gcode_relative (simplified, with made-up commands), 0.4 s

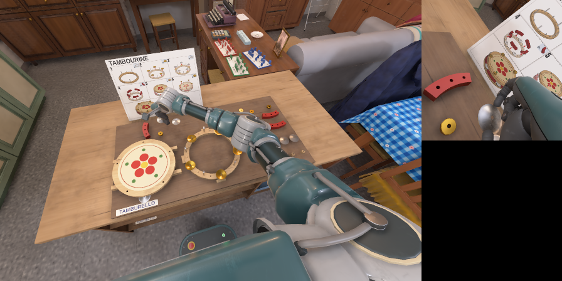R 673 79 75, 2 1 -100, 87 50 3, 24, tips 16 19 107, 17 73 108, 7 44 67, -10 41 59, -21 39 54. Base. Camera 122 -19 679, 52 -14 -84, -27 -96 0

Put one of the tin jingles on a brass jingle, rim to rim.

G91 G1 X-79.0 Y-79.0 Z4.5 A-0.3 B0.6 C0.0 S9.2
M100 (middle) 0.0 0.0 -1.4
M100 (ring) -0.9 0.9 -0.6
M100 (little) -0.4 0.7 -1.1
